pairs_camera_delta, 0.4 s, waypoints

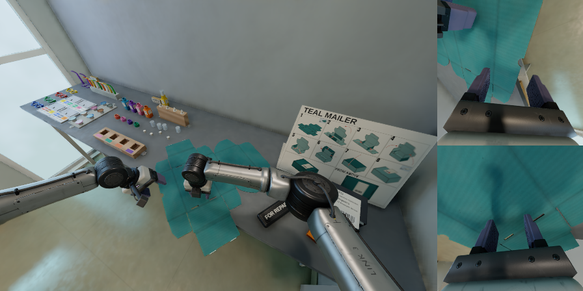R -73 191 596, 0 69 73, 99 10 -9, 50. L -250 159 575, 40 46 79, -79 61 5, 70. Head 0 47. Camera 1356, 0 -68 -73

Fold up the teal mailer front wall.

R: position x=+19 y=-11 z=+1 rotation rx=+0.1 ry=+22.6 rz=+23.5 grip=+44 | L: position x=+12 y=+12 z=+6 rotation rx=+0.0 ry=-0.2 rz=-0.6 | head pan=+0.2 tilt=+0.0
